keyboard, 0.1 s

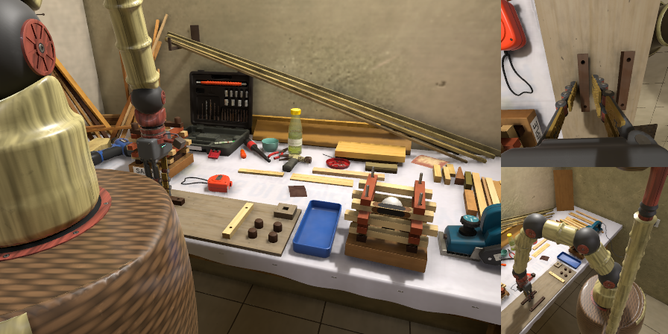R -264 473 905, 1 100 0, -35 0 -94, 33. Base. Camera 503, -1 40 92, 100 3 0

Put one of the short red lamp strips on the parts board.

> a1 r5
